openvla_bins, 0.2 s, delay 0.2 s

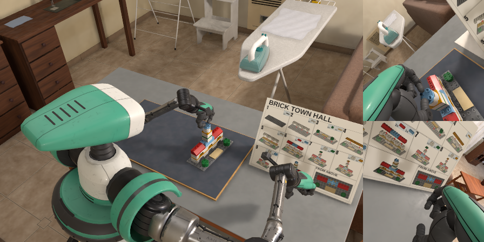R 415 261 1271, 8 76 65, 88 -36 32, 19, tips 17 23 106, 17 70 108, 6 43 74, -10 40 66, -21 39 60. L 104 17 1504, 8 77 64, -65 53 -55, 5, tips 17 -31 106, 18 -60 108, 6 -43 74, -10 -40 66, -21 -39 59. Base. Camera 1148, -8 -76 -64

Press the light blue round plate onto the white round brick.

128 128 128 128 128 128 50 128 128 128 128 128 128 128 128 128 128 128 128 128 128 128 128 130 130 128 128 128 10 128 128 129 128 126 129 128 128 129 128 128 129 128 128 129 128 128 128
